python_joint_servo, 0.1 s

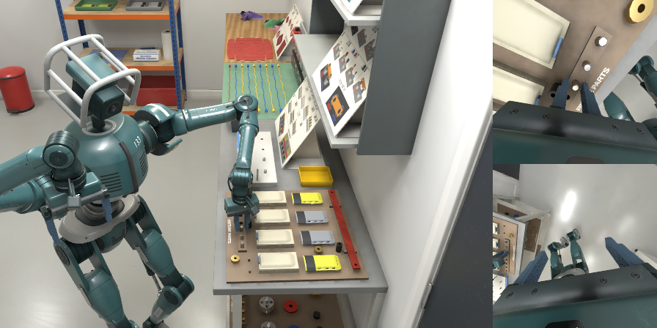R joints 150 58 -111 100 -53 115 -118, 349 -305 402, 0 1 -100, -30 -95 -1, 110. L joints 103 54 -120 116 -91 69 23, 400 234 39, 0 0 -100, -61 -79 0, 24. Torso joints 394. Base. Camera 1092 -704 1094, -48 67 -56, 81 59 1
right.servo_j([2.625, 1.009, -1.940, 1.741, -0.928, 2.001, -2.067])
right.gripper.move(0.110)
left.servo_j([1.802, 0.935, -2.096, 2.026, -1.597, 1.210, 0.403])
left.gripper.move(0.024)
torso.move(0.394)
base.move(0.000, 0.000, 0.000)

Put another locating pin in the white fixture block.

left.gripper.move(0.000)
